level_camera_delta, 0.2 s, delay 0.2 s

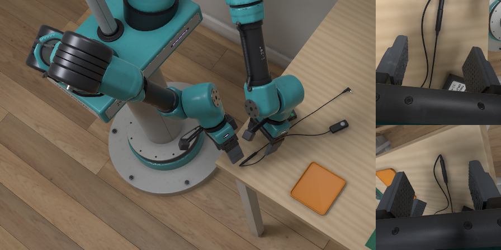R -146 1469 635, 26 89 -37, -51 45 73, 71. L -54 1478 664, -35 91 -23, -57 -1 82, 71. Camera 1539, -16 89 43, 98 17 0

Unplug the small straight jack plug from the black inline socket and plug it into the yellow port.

R509519493500499500467 L487514489493498509467
